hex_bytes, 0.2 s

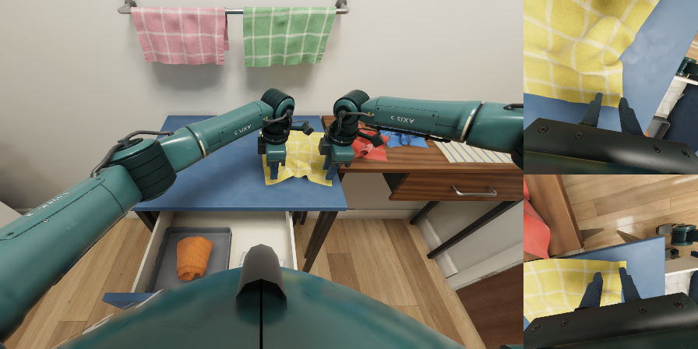R 195 464 431, -1 100 1, 0 1 -100, 30. L 34 464 433, 0 100 -1, 2 -1 -100, 30. Base. Head 0 48. Camera 672, 0 74 67, 100 0 0

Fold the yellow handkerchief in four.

82B8138017EC81488CB9E7E181380C7FC8007ABBA2800800800800800
